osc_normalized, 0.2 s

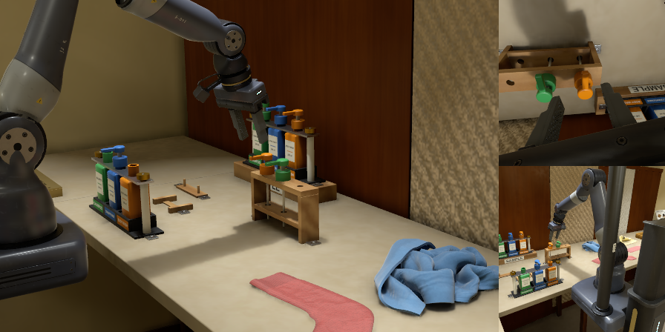R 583 50 204, 32 9 -94, -27 96 0, 48. Base. Camera -243 -1394 549, 48 85 -24, 87 -50 -3

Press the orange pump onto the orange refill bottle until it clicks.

[0.010, 0.006, -0.028, 0.000, 0.000, 0.000, 0.12, 0.000, 0.000, 0.000]
